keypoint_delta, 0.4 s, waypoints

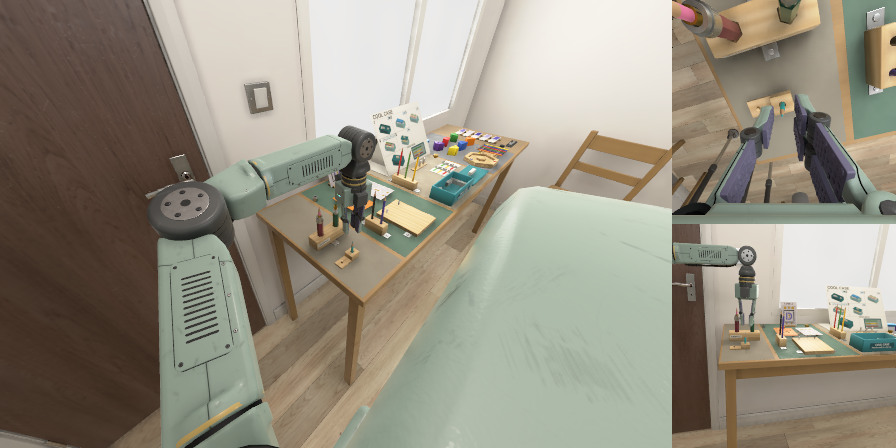R 44 439 528, -1 100 1, 88 0 47, 22. Base. Camera 552, 0 63 77, 100 0 0

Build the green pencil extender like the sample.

R512523478503500493496500504 B500500500
